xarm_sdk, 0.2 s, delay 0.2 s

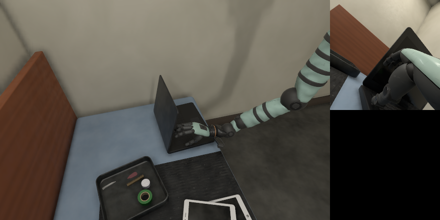R 506 200 69, 75 42 -51, 45 26 86, 83, tips 15 0 125, 25 98 125, 5 98 125, -15 99 121, -38 95 107. Base. Camera 246 802 828, 38 -66 -65, -90 -42 -9
arm.set_servo_cartesian([505.7, 200.2, 69.3, 121.0, 0.3, 119.3])
arm.set_gripper_position(739)
arm.move_thumb(15.3, -0.1, 124.7)
arm.move_index(25.2, 98.1, 125.3)
arm.move_middle(5.0, 98.5, 125.4)
arm.move_ring(-15.4, 98.8, 121.4)
arm.move_little(-38.2, 95.1, 106.7)
base.move(0.0, 0.0, 0.0)

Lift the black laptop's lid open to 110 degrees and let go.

arm.set_servo_cartesian([505.9, 200.3, 66.3, 121.0, 0.3, 119.3])
arm.set_gripper_position(810)
arm.move_thumb(14.3, -8.5, 123.5)
arm.move_index(25.1, 97.5, 125.6)
arm.move_middle(5.0, 98.1, 125.3)
arm.move_ring(-15.9, 98.6, 121.4)
arm.move_little(-38.3, 97.2, 106.2)
base.move(0.1, 0.1, 0.0)
